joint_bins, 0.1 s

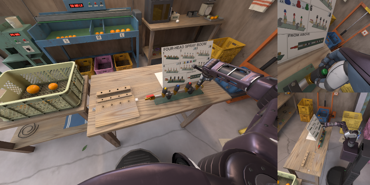R joints 85 72 -100 81 53 -66 84, 507 -515 103, 1 1 -100, 47 -88 0, 23, tips 12 22 104, 20 56 105, 5 57 105, -8 34 48, -18 34 43. Torso joints 661. Base. Head -9 52. Camera 125 -16 567, 61 -10 -79, -16 -99 0

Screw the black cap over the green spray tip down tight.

132 121 121 120 134 119 143 25 127 121 130 129 131 129 128 132 130 128 128 128 128 128 128 128 128 128 128 128 128
